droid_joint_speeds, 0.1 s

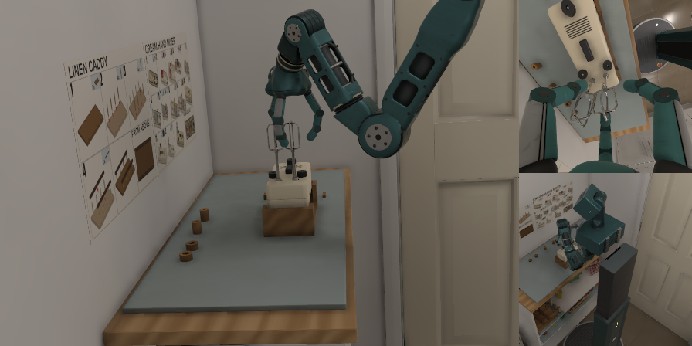R joints 18 24 128 -22 -114 -164, 435 -158 226, 0 0 -100, -65 76 0, 63, tips 0 -40 153, 34 20 152, -34 20 152. Torso joints 789. Base. Camera 311 1291 527, 13 -96 -25, -99 -12 -8

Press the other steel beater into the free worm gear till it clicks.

[-0.01, 0.06, -0.03, -0.01, -0.03, -0.01, 0.57, 0.000, 0.000, 0.000, 0.000, 0.000, 0.000, 0.000, 0.000, 0.000, 0.098, 0.000, 0.000, 0.00]
